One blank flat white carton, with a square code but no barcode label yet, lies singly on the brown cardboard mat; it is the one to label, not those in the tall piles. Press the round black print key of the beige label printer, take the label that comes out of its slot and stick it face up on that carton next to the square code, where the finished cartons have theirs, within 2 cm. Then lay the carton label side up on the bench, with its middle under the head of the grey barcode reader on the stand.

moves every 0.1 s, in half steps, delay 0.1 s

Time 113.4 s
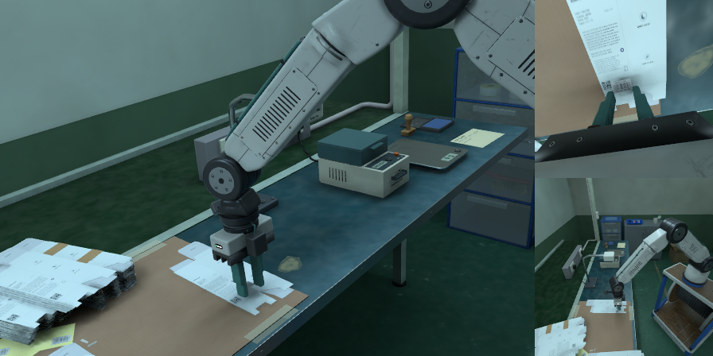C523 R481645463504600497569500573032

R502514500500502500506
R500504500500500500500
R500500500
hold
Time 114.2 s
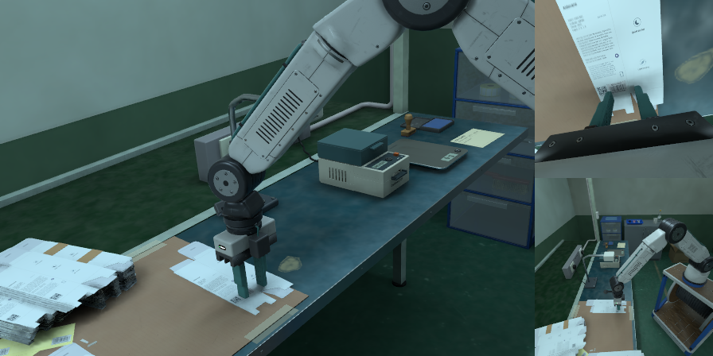C523 R482646467501600498569500572038

R505512521
R503512506
R500510500
R500508500
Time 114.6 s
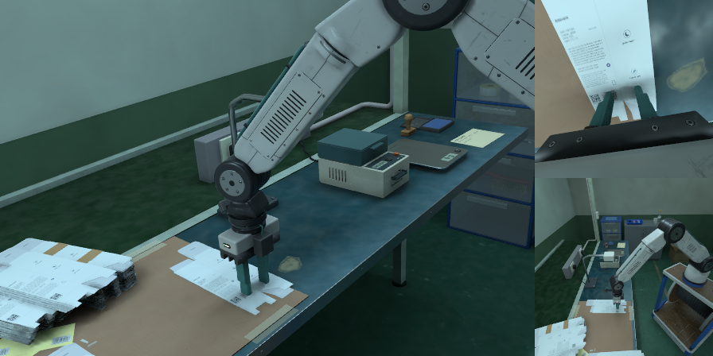C523 R483647469500600500569500572038

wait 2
R518506502502500502500
R539506507504500502500
R565506514505500505500
R578506520507500507500
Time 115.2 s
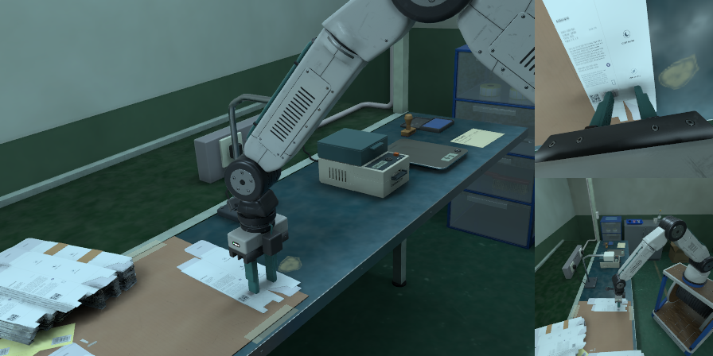C523 R490647471497600502569500573038

R583508529507500507500
R580508534507500507500
R578508540509502507500
R577506544509502507500
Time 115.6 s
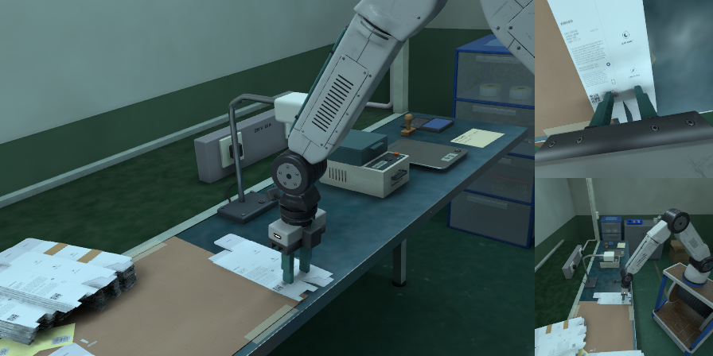C523 R507647479490599508569501572038

R572506550509500507500
R568504553511500507500
R563504556511500507500
R561504562509500507500
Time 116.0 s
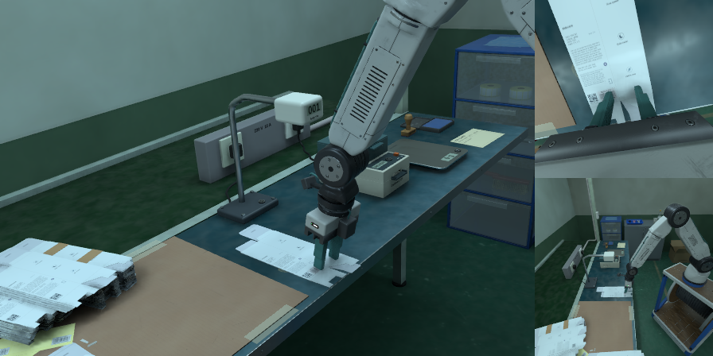C523 R521647490483597515569501572038

R558504566507500505500
R552504567506502503500
R539504557
R527504544
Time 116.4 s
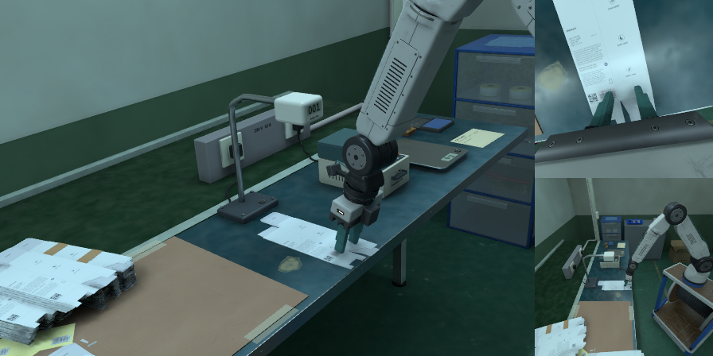C523 R532647504480596519570500572038

R515504524500500500500
R505504509
hold
hold
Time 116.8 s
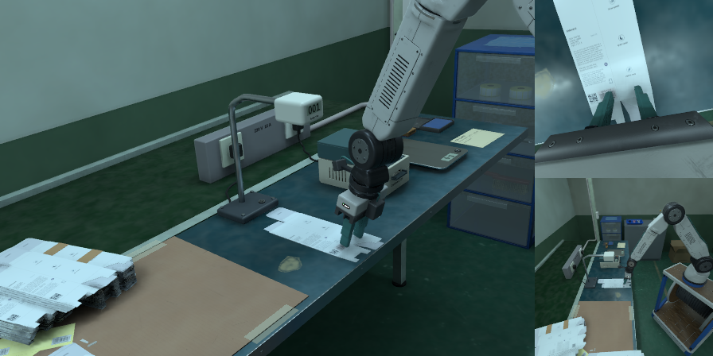C523 R534647507480596519570500572038

R502486498
R509468493500500500507
R527450475
R544440459500500500531
R550434454
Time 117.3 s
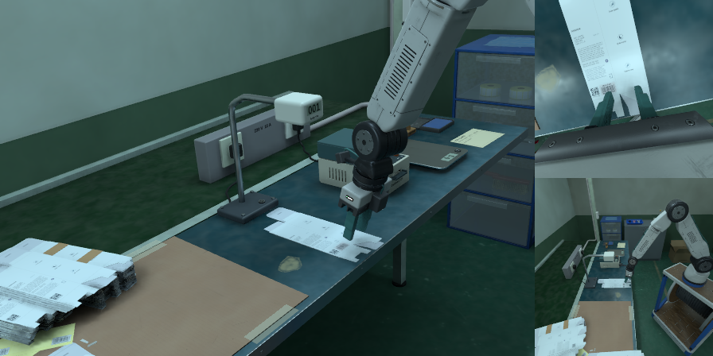C523 R538639503480596519570500572050

R548436456500500500515
R537448464
R525466475
R514484488
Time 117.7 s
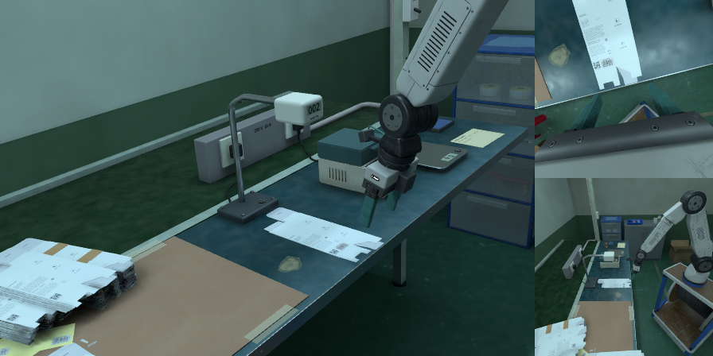C523 R547627495480596519570500572080

hold
hold
hold
hold
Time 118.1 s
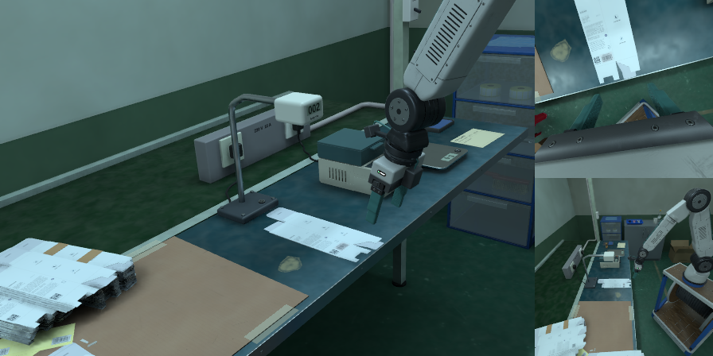C523 R548625494480596519570500572080

hold
hold
hold
hold
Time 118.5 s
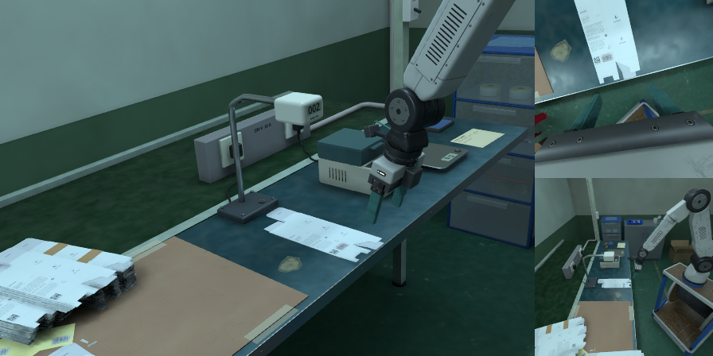C523 R548625494480596519570500572080

hold
hold
hold
hold
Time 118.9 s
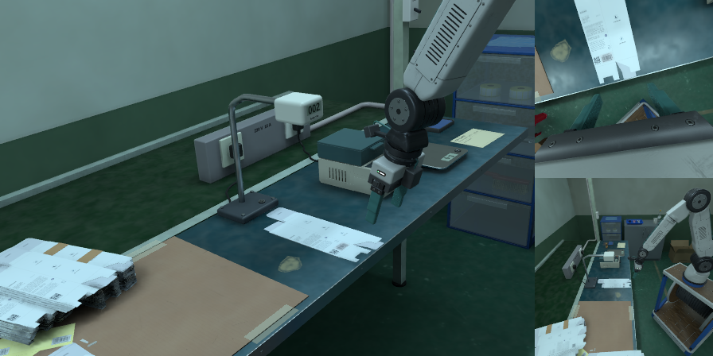C523 R548625494480596519570500572080

done
